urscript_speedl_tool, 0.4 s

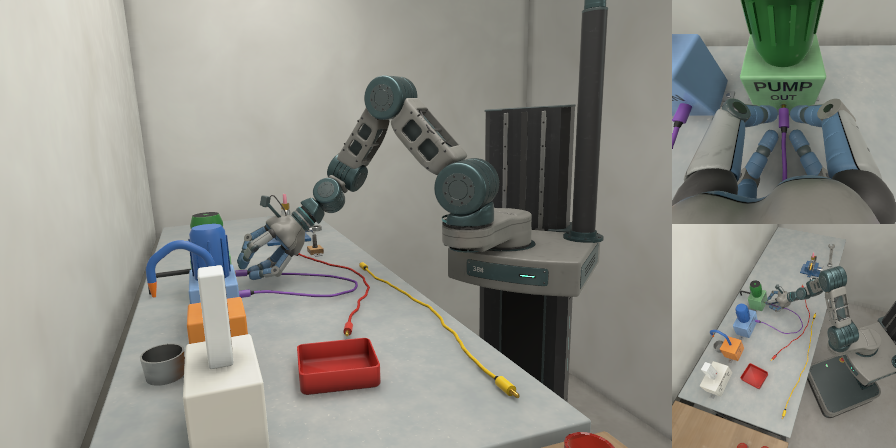R -230 339 1134, -78 59 -22, 21 58 79, 30, tips 0 -25 157, 25 0 157, 0 24 157, -25 0 157. Base. Camera 391, -1 21 98, 100 6 0

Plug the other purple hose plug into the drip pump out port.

speedl(in_tool([-0.001, 0.000, 0.001, 0.00, 0.00, 0.00]), a=5)
rq_move(219)
set_thumb([0.000, 0.010, 0.000])
set_index([-0.010, 0.000, 0.000])
set_middle([0.000, -0.010, 0.000])
set_ring([0.010, 0.000, 0.000])
set_base([0.000, 0.000, 0.000])
